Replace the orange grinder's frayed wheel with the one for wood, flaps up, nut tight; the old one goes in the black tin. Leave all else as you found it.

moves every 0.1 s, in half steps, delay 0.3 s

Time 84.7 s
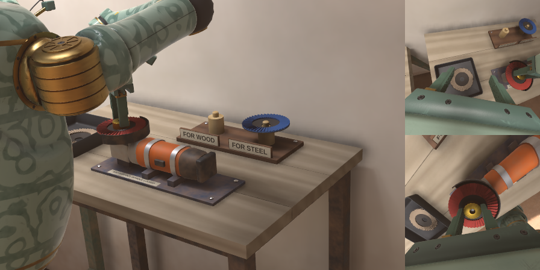C523 R441637603500600500522500403038e488564550 L408614640555579527544499410080e306582623

R500500497500618500500
R500500497500618500500
R500500497500620500500
R500500497500620500500
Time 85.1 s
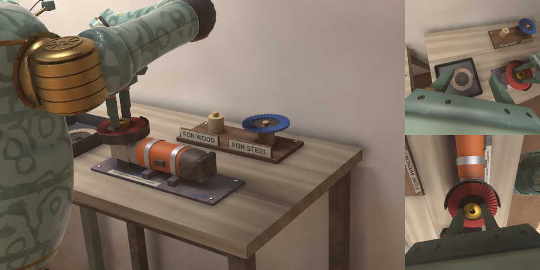C523 R441637602500600500447500415038e489567550 L408614640555579527544499410080e306582623

R500500497500618500500
R500500497500618500500e505530497
R500500497500618500500
R500500497500618500500
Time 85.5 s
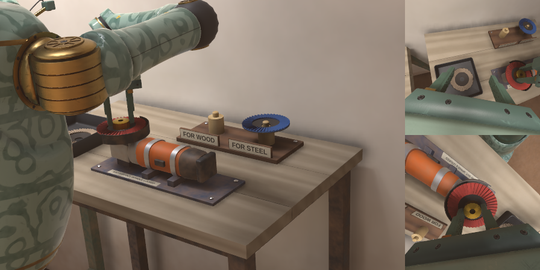C523 R441637602500600500401500489038e490571549 L408614640555579527544499410080e306582623

R500500497500618500500
R500500497500618500500
R500500497500616500500
R500500497500616500500
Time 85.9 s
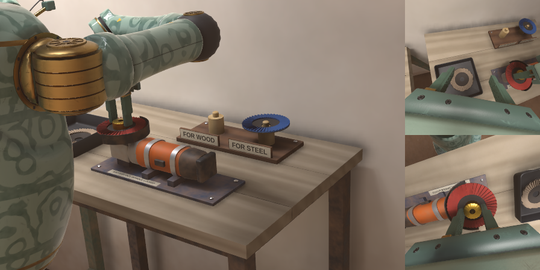C523 R441637602500600500430500571038e490577549 L408614640555579527544499410080e306582623

R500500497500618500500e497538495
R500500497502618501500
R500500497502618501500
R500500497500610500500
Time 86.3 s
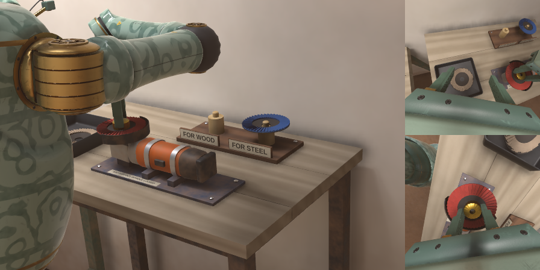C523 R441637602501600500512500599038e490582549 L408614640555579527544499410080e306582623

R500500497500568500500
R500500497500522500500
hold
R500500497500500500500
